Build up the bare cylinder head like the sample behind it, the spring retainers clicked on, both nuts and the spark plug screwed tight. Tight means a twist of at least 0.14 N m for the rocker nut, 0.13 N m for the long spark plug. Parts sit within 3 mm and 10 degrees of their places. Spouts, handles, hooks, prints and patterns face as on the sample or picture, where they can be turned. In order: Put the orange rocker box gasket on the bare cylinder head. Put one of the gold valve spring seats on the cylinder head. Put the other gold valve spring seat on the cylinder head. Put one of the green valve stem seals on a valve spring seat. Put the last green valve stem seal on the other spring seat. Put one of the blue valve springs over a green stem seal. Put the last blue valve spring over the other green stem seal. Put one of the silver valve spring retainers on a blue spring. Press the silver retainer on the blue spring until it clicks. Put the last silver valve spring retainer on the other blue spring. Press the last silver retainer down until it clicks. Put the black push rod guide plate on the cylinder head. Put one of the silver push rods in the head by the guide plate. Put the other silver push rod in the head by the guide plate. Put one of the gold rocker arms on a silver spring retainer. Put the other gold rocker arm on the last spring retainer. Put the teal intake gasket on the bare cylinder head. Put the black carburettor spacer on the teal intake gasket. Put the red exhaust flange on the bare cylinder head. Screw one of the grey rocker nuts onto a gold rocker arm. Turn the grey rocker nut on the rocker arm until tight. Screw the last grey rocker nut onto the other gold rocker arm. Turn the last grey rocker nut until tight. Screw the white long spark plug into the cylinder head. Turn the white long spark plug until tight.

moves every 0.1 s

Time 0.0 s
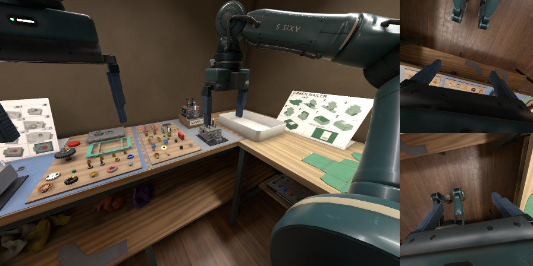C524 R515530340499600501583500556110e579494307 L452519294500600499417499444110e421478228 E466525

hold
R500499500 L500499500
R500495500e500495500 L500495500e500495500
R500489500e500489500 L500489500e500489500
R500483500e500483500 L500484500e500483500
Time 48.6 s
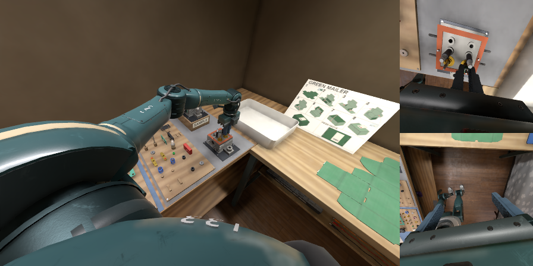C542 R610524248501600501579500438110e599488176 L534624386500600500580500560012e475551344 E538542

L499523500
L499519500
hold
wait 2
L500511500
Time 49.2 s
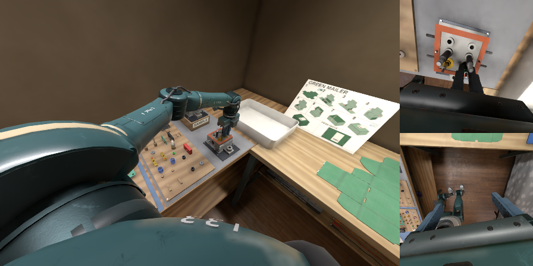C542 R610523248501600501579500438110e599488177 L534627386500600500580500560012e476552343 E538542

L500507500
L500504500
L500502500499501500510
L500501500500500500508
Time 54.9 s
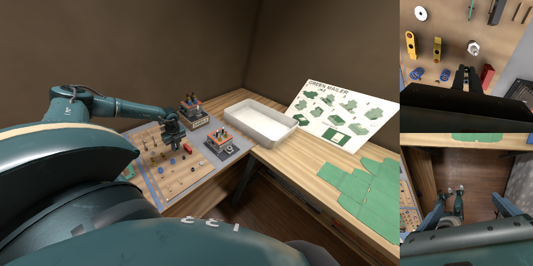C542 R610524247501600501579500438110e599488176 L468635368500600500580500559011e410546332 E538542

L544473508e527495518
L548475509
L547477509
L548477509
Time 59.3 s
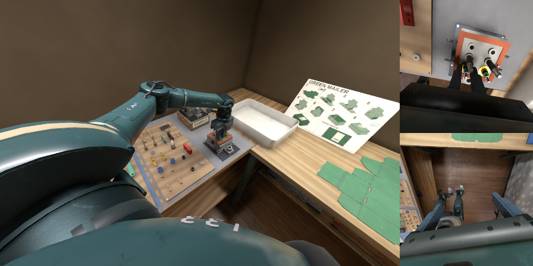C542 R610523247500600501579500438110e599487176 L525627379499600500580501559019e461549346 E538542

L500493500
L500486500
L500473500
L498464498499500500514
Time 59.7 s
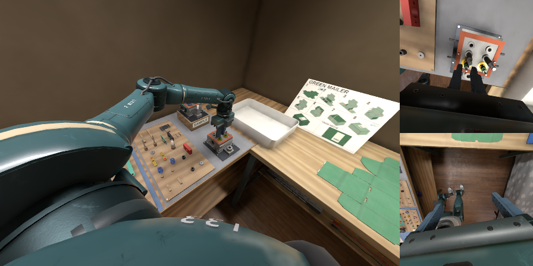C542 R610523247500600501579500438110e599487176 L525619379500600500580500559019e460546346 E538542

L487465493
L473477485
L462494480
L456508477
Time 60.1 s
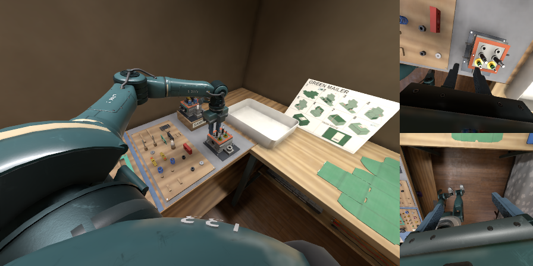C542 R610523247500600501579500438110e599488176 L513611373500600500580500559033e447541346 E538542

L454516476
L454517476
L453516476e457500486
L454516476
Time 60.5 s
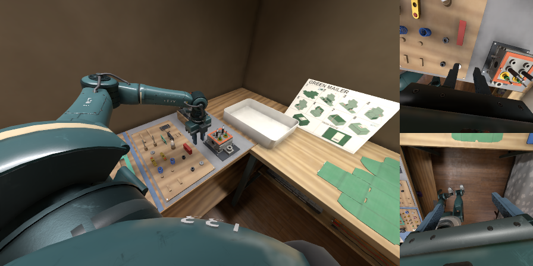C542 R610523247500600501579500438110e599488176 L496617364500600500580501559033e427542341 E538542

L454516476
L453517476500500501500
L454516476
L453516476
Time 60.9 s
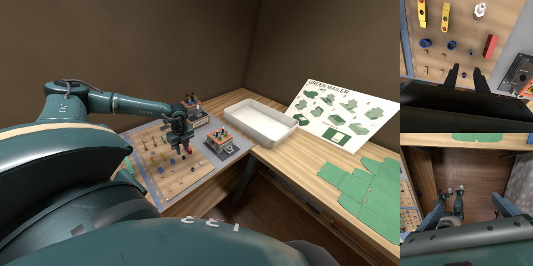C542 R610524247500600501579500438110e599488176 L474625353499600500580501559033e410543332 E538542

L453516476
L454516476
L457515478
L462513480
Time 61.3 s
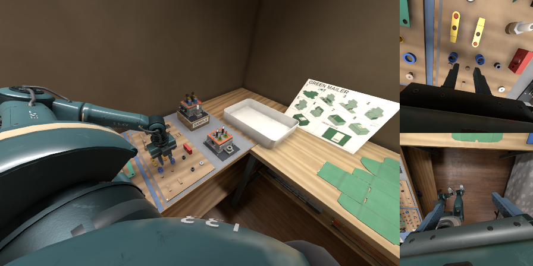C542 R610524247500600501579500438110e599488176 L458630344499600500580501559033e396541319 E538542

L472510485
L482506491
L492503496
hold
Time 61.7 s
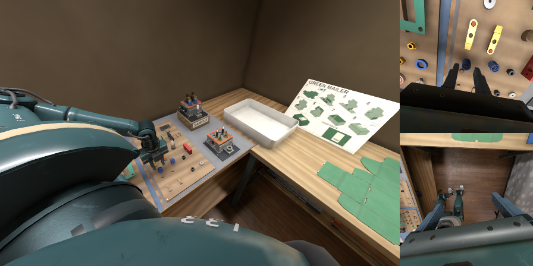C542 R610524247500600501579500438110e599488176 L449633339499600499580501559033e391539312 E538542

hold
hold
L501503500
L501506500
L501509500
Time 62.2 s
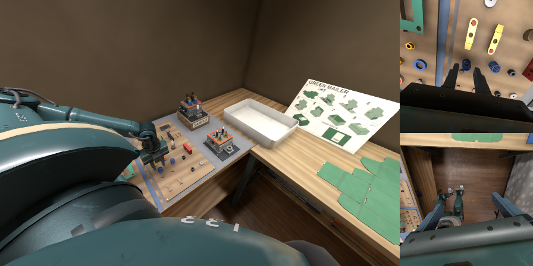C542 R610524247500600501579500438110e599488176 L449635339499600499580501559033e392540313 E538542

L501511500
L500513499
L500513500
L500510500
